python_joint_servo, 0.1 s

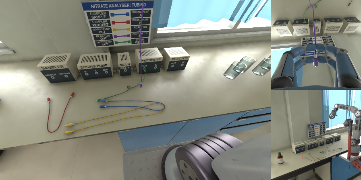R joints -11 -11 93 1 65 -80, 749 87 557, 54 11 -84, -4 99 10, 0, tips 18 -7 131, 18 5 132, -18 11 129, -18 -12 128. Torso joints 370. Base. Head -9 49. Camera 304 178 538, 65 -10 -75, -15 -99 0
arm.servo_j([-0.183, -0.196, 1.623, 0.012, 1.135, -1.402])
arm.gripper.move(0.000)
arm.move_thumb(0.018, -0.007, 0.131)
arm.move_index(0.018, 0.005, 0.132)
arm.move_middle(-0.018, 0.011, 0.129)
arm.move_ring(-0.018, -0.012, 0.128)
torso.move(0.370)
base.move(0.000, 0.000, 0.000)
head.move(-0.151, 0.850)

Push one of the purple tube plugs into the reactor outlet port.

arm.servo_j([-0.170, -0.191, 1.622, 0.016, 1.133, -1.417])
arm.move_thumb(0.019, 0.018, 0.107)
arm.move_index(0.018, -0.030, 0.093)
arm.move_middle(-0.018, -0.021, 0.099)
arm.move_ring(-0.018, 0.021, 0.100)
